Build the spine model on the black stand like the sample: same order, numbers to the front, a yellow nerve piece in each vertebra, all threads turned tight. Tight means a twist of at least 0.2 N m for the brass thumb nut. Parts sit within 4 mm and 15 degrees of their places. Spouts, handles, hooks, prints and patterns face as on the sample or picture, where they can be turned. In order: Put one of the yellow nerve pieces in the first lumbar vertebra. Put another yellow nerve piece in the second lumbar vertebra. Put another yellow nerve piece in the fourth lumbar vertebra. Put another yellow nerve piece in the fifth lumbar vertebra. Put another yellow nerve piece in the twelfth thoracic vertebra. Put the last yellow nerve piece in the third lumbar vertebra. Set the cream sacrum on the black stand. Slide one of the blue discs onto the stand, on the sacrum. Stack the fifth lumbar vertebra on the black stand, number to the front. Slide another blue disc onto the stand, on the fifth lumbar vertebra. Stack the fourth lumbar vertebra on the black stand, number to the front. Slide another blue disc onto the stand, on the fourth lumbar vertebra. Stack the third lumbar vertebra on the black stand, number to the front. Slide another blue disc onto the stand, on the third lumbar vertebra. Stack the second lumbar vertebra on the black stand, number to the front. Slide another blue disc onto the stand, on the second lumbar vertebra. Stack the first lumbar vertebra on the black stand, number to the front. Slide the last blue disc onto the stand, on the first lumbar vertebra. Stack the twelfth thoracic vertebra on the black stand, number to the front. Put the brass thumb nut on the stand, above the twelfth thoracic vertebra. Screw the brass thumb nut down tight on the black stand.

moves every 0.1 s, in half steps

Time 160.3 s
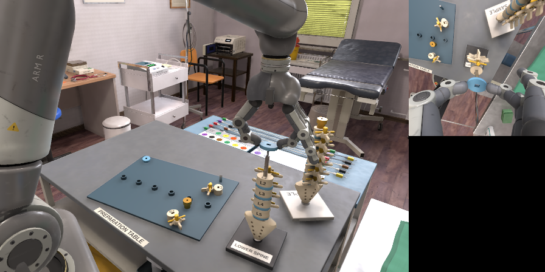C526 R541578401503600499595497468035t500470658i530594676m500528660r470601674e457484352

hold
R500506500500496500500
R503514499499494502500
R503518499
R500520500
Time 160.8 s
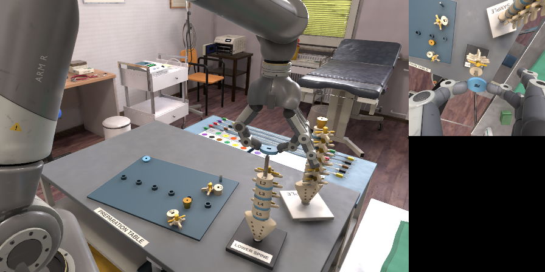C526 R541581400502600498595498470035t500470658i530594676m500528660r470601674e458485353

R497520501
R499520502
R500522500
R501526498
R500538500
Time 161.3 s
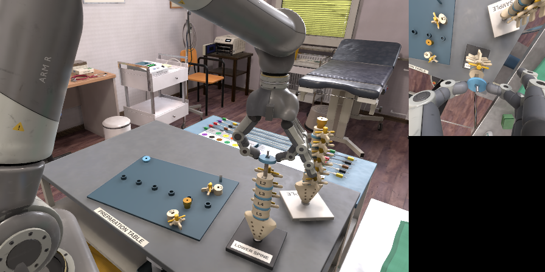C526 R541588400502600498595498470035t500470658i530594676m500528660r470601674e459486354

R500548500
R500542500500504500500
R500528500500508500500
R500520500500508500500
R501516498500508500500
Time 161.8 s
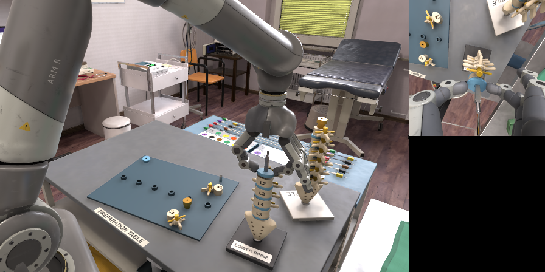C526 R541597401501600498594498466035t500470658i530594676m500528660r470601674e462487357

R500510500
hold
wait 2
Rt500509497i500502499m500487496
Rt500497509i500510495m500500510r500506496
Rt500468521i500517491m500530520r500513492
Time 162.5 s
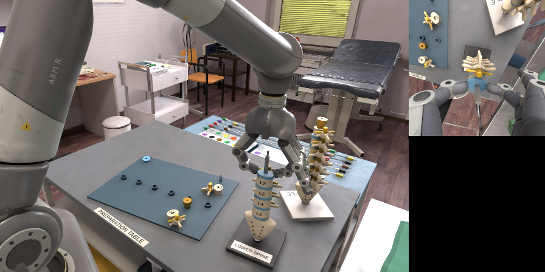C526 R541598401502600498593498464035t500470660i530597675m500528662r470602673e462488357

Rt500444518i500522487m500555518r500519487
Rt500447510i500516489m500557508r500518486
Rt500465499i500515489
Rt500482496r500505496
Rr500505496
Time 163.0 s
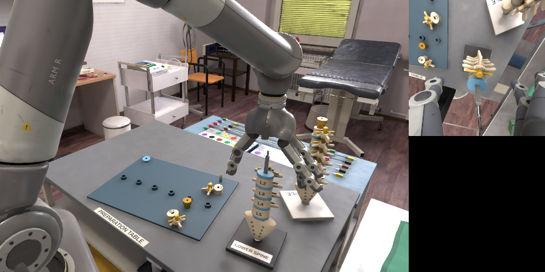C526 R541598401502600498593498464152t500412677i530623659m500589679r470621661e462488357

Rt500496499
R502498505t500506499m500493499
R506494516t500511499m500489499
R508488533m500490499
R509484551t500509499m500489499
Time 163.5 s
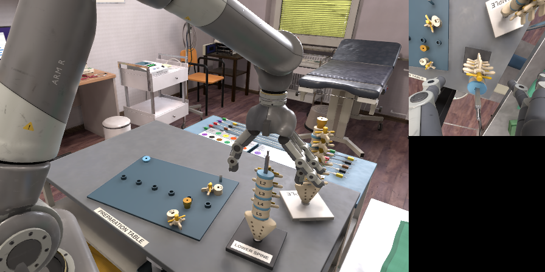C526 R542597404501600498593498464137t500419676i530624657m500579678r470623658e463489359

R502486555t500508500m500488500
R495490547t500507500m500488500
R490492539501496498500t500506500m500487500
R483494534500488500500t500506500m500488500
R475500537500480500500t500507500m500488500
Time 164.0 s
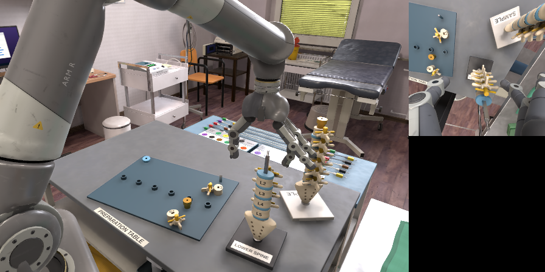C526 R540594417502600498595498468110t500428676i530624657m500561678r470623658e464491364

R465504541502470501500t500508500m500488500
R456510541502462501500t500509500m500488500
R453514542501456498500t500509500m500488500
R456520541501452498500t500510500m500495500
R458524540500450500500t500510500m500495500
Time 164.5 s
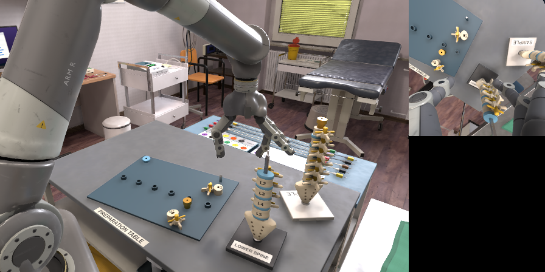C526 R529597428503600499600497505083t500439676i530624657m500545678r470623658e461491365

R463528540500448500500t500510500m500496500
R467530540500448500500t500509500
R472532540502448501500t500511500m500498500
R478534540502446501500t500502500i500499500m500495500r500501499
R483536539502446501500t500507499i500496503m500487498r500498501e510516525
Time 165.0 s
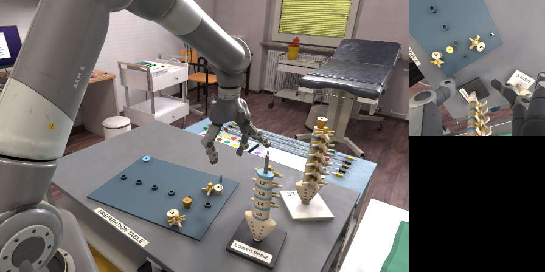C526 R520606439503600500585498553066t500452676i530624658m500541678r470623658e463494370

R485538540503448499500t500501500i500501499m500499500r500502498
R486542538501448498500t500509499i500499501m500493499r500501499
R490546535500448500500t500502500i500503498m500507501r500505496
R492550534502450501500i500501499r500505496
R495552533502450501500t500499500
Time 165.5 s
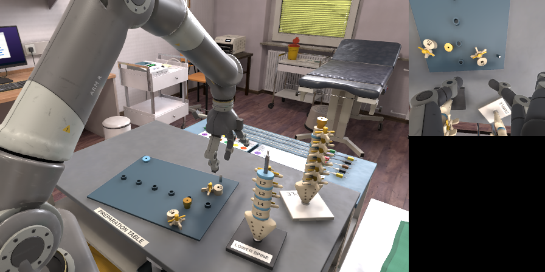C526 R517618450502600502548497588058t500457676i530625657m500538678r470623659e468500377

R495556529502452501500
R497560525503456499500
R498560519501462498500i500503497m500501500
R497552512500472500500i500503497
R499542506502482501500
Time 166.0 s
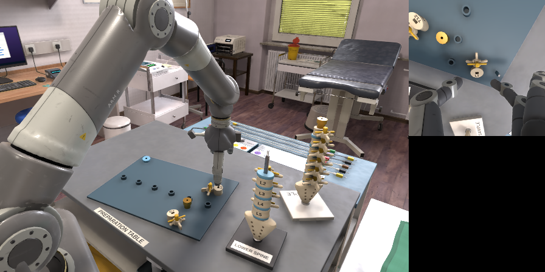C526 R516634456500600503511497599062t500456676i530620661m500541678r470623658e475509384

R502532501503490499500i500503497
R500520500i500503497
Ri500503497
R500500500500500500500i500506494
hold
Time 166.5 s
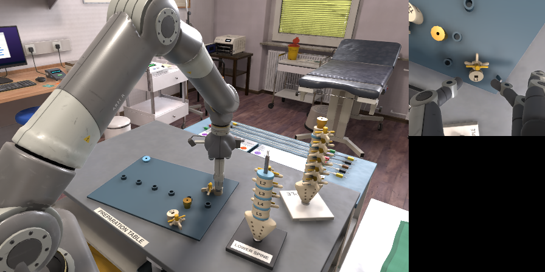C526 R516639456500600503506497600062t500456676i530618663m500541678r470623658e476511385

hold
R498512499t500501500m500499500
R498526499t500504499i500505496m500494499r500500499
R499532502t500503500i500506495m500497500r500501498
R499532502t500503500m500496500r500502498
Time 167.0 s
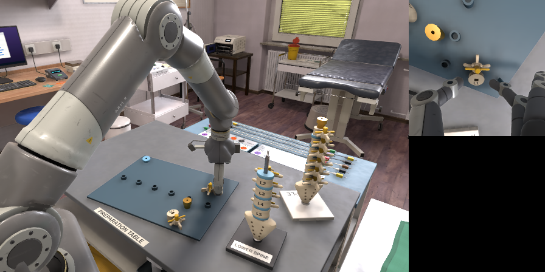C526 R516644456500600503506497600056t500459675i530622659m500538678r470620661e477513386

R500528500t500507499i500500499m500490498r500501499
R501520498t500506500i500502498m500495500r500505496
R501512498t500511501m500489501
Rt500511501m500498501
Rt500504501i500501499m500496501
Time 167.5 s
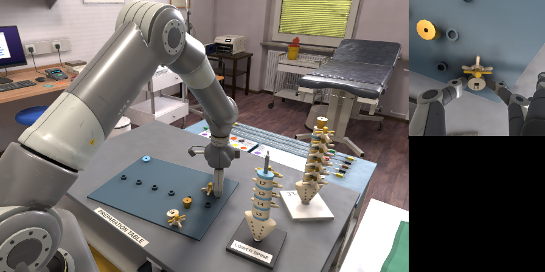C526 R516648456500600503506497600038t500469676i530625657m500530678r470623659e479515388

R500500500m500497499
Rt500503498i500496503m500489497r500499500
Rt500508497i500493506m500483495r500496504
Rt500511496i500493506m500481494r500492506
R500496500i500492506m500483495r500492506
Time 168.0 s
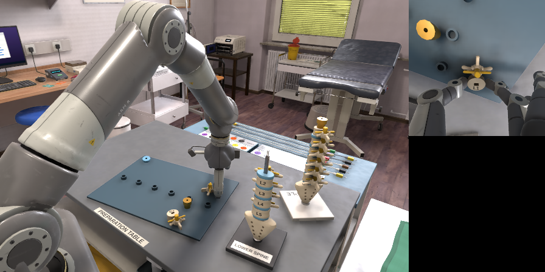C526 R516648456500600503506497600035t500469676i530618662m500527678r470616664e479515388

R500480500t500512497i500492506m500483495r500492506
R500460500500502500500i500492506r500492505
R499442497500508500500i500492505r500492505
R503430495500518500500i500492505r500494504
R505416489500534500500i500492505r500493504
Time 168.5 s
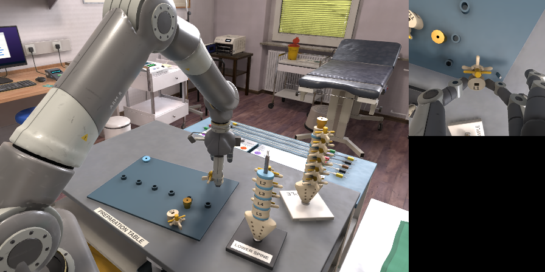C526 R516634456501600504517496599035t500469676i530606670m500527678r470606671e475509384

R507406481499546502500i500492505
R510404474499552502500i500492504r500497502
R514408467498556499500r500497501
R516414463498560499500
R517418460499562502500i500496501r500499500
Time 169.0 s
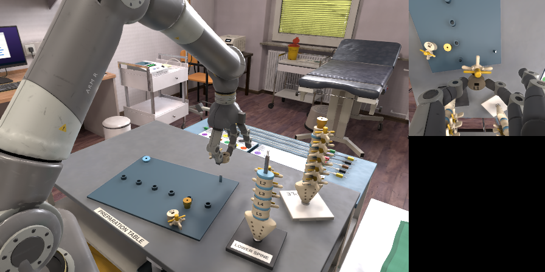C526 R520609447503600503565496576035t500469676i530597675m500527678r470599675e466497375

R522424455499564502500i500497501r500497501
R524430451499564502500r500496502
R524434447498562499500
R525436443498562499500
R526440442499562502500
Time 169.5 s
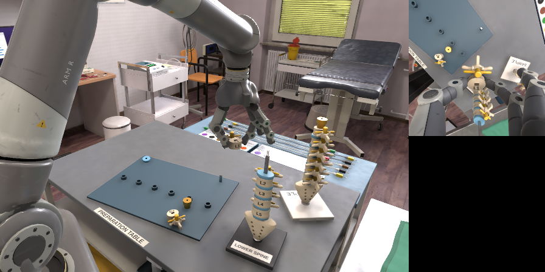C526 R526590433504600501597496525035t500469676i530595676m500527678r470595676e459490365

R529444436499562502500
R531446431497562501500
R533446427498560499500
R536452422498554499500
R537458420499548502500
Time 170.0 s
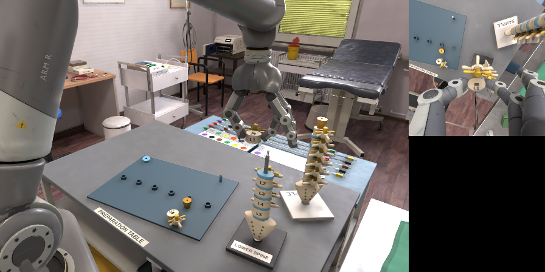C526 R535576413503600499595496469035t500469676i530595676m500527678r470595676e456485356

R533470427499538502500
R528482438498528499500
R518496458498516499500
R512506475
hold
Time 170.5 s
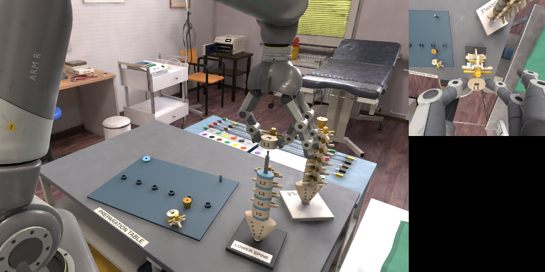C526 R541573400503600498588497452035t500469676i530595676m500527678r470595676e456484351

R501502498
hold
R500500500500500500500
hold
R500510500
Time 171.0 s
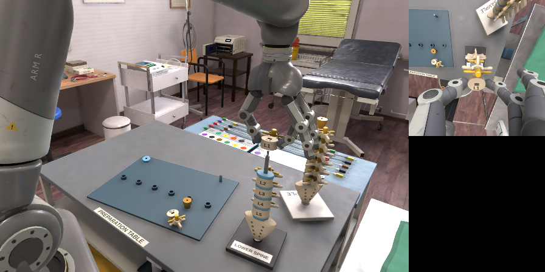C526 R541574400503600498588497452035t500469676i530595676m500527678r470595676e456484352

R500520500
R500522500500502500500
R500520500
R500520500501500498500
R500522500
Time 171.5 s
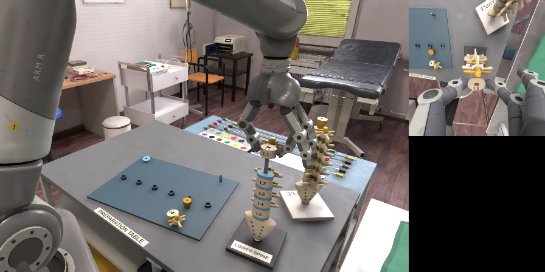C526 R541580400503600498588496452035t500469676i530595676m500527678r470595676e457485353

R500526500
R500530500
R500536500500498500500
R500540500
R500536500500496500500
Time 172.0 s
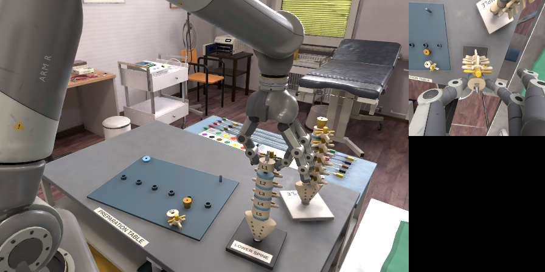C526 R541589400503600498588496453035t500469676i530595676m500527678r470595676e459486355

R500524500500496500500
R499510497
R500502500500498500500
R500500500
hold
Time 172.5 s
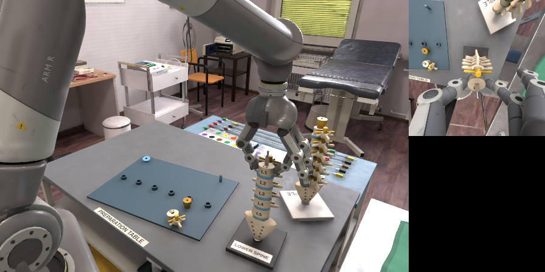C526 R541591400503600498589496455035t500469676i530595676m500527678r470595676e460486356

hold
Rt500511497
Rt500501502i500505498m500493500r500504498
Rt500479507i500515492m500519506r500514492
Rt500453505i500518490m500548505r500521487
Rt500442498i500521486m500548502r500521486
Ri500518487m500546494r500516489
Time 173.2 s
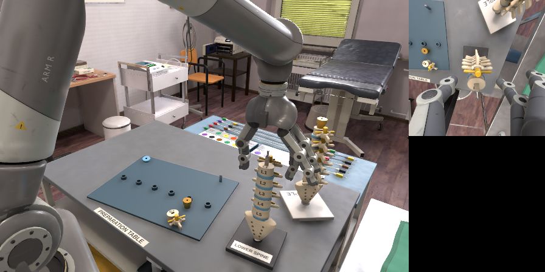C526 R541592400503600498589496455108t500433683i530612667m500565685r470613666e460486356

Rr500510492
Rt500489496r500506495
Rt500497499m500506498
R502498501t500501499i500501499m500497499
R503488508t500510499m500488500
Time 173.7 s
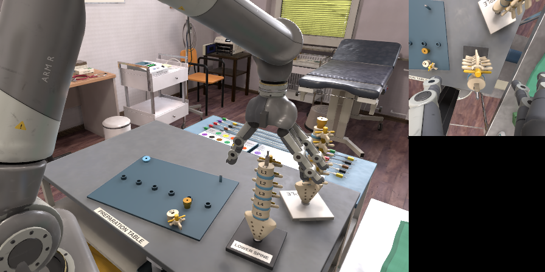C526 R541591400503600498589496455152t500410677i530624657m500589678r470621660e460486356

R503478521t500510499
R496470540t500510499m500489500
R489464555t500508500m500489500
R477468565500502500500t500507500m500489500
R467478568500506500500t500507500m500489500
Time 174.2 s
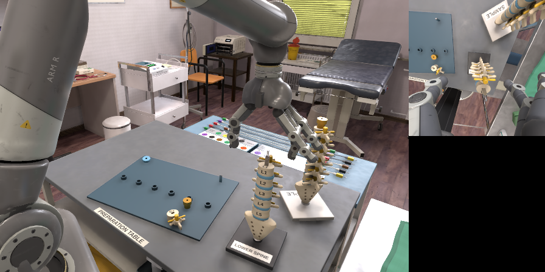C526 R539583412503600497589496454123t500424676i530624657m500570678r470621660e459487359

R454488576500508500500t500507500m500489500
R444494582500510500500t500507500m500489500
R437500583502514501500t500507500m500489500
R435504579502516501500t500508500m500489500
R434510577500516500500t500509499m500488498
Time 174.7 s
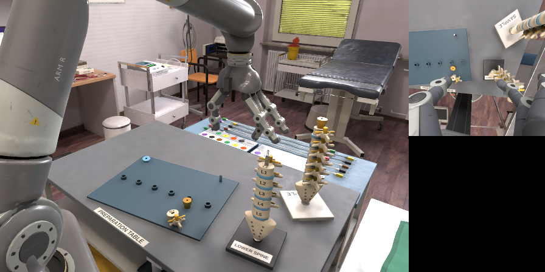C526 R524582434503600497583496444097t500433676i530624657m500554678r470621660e455489366

R434516577500516500500t500509499m500488493
R432518576502518501500t500509500m500488488
R432520571502518501500t500509500m500489484
R430522570503520499500t500510500m500496492
R430526570500520500500t500510498m500497493e473522542
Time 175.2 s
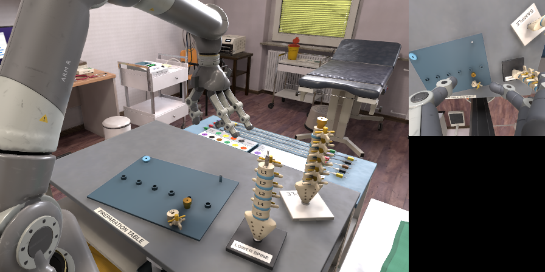C526 R505587454502600497572496430067t500446676i530624657m500535663r470621660e450494376

R431528569500520500500t500512491
R432532567502520501500t500512487
R433532565502522501500t500511485m500499500
R433534565502522501500t500506497i500499501m500496499r500503497
R431538564502520501500t500498501i500501500m500501500r500504497
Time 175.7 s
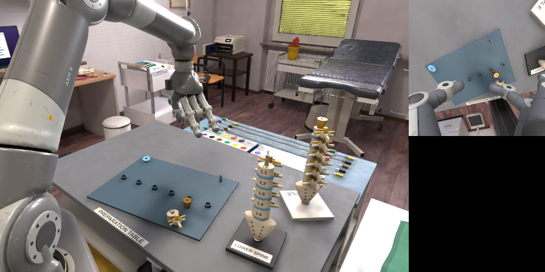C526 R486596473501600497556496417048t500463662i530624657m500534660r470621660e444502389

R433542561503520499500t500500498m500501500
R435544560501520498500t500501498i500499500m500499500r500503497
R434546561502520501500t500503500i500496504m500494498r500498501
R435550560502520501500t500500498i500501499m500501500r500501499
R437552556502520501500i500504496
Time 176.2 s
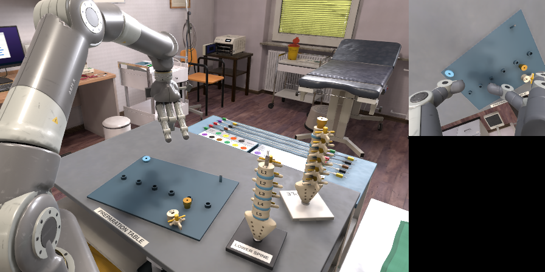C526 R467609490501600496539496408044t500463662i530622660m500531659r470622659e437514402

R438556554502520501500i500503497
R441562553503518499500t500500498
R441570552503516499500
R446572547502516501500
R453580542502514501500
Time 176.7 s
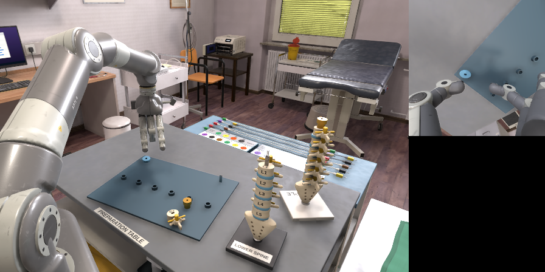C526 R451626504501600496522496402048t500463658i530624657m500535660r470625657e430532413

R460584536502512501500
R472580526502510501500
R483572516502508501500
R494554508
R496536503503502499500
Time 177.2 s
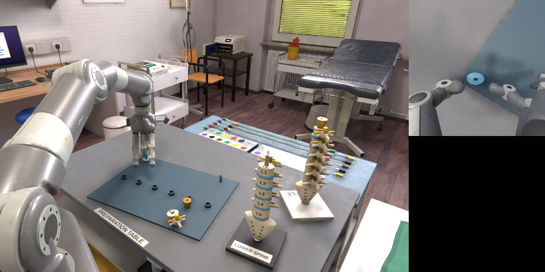C526 R444647510500600496513496401048t500463658i530624657m500535660r470625657e429549419

R500516500
hold
hold
hold
R500508500
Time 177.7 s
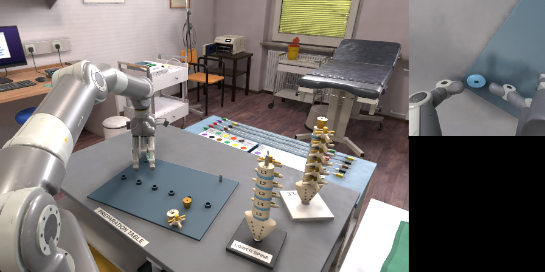C526 R444649511501600497513497401048t500463658i530624657m500535660r470625657e428549419

R501516498
R501518498
R500514500t500503499m500496500
R500508500t500510499m500495500
R500504500
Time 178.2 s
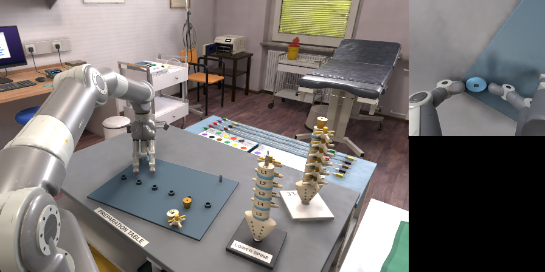C526 R444653510501600497513497401043t500466658i530624657m500532660r470625657e428552420

Rt500506500m500495500
R500500500t500504500m500495500
Rt500500499i500499501m500496499r500499501
Rt500504497i500494505m500489495r500494505
R500498500t500508495i500493506m500483492r500493506
R500480500t500510495i500492506m500483492r500493506
